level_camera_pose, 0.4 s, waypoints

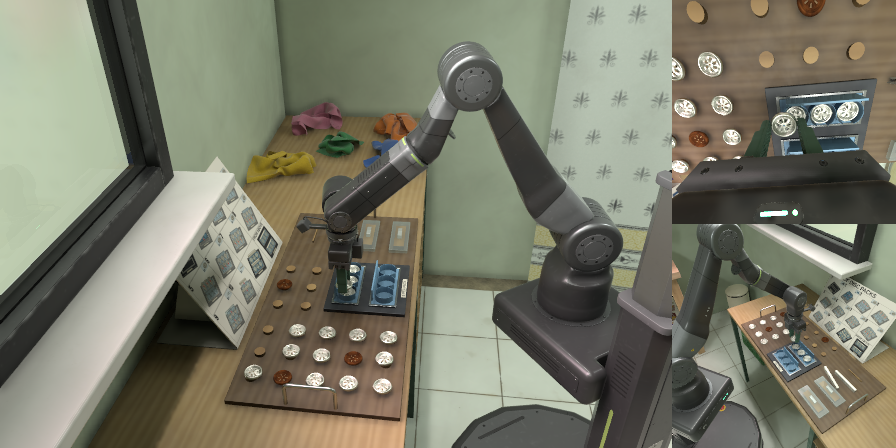R -22 856 1102, 0 100 0, 16 0 99, 38. Base. Camera 938, -3 53 84, 100 5 0
R495714526500600500516500599038 B500500500

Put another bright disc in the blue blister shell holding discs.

R496721531500600500516500599035
